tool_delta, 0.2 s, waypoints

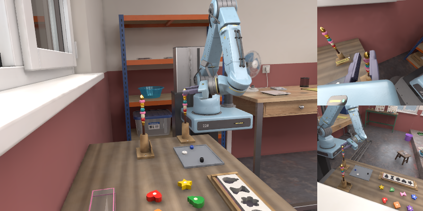R 109 119 918, -95 14 28, 25 -21 94, 22. Camera 330, -1 19 98, 100 4 0

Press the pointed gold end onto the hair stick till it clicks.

R503502500501502502506
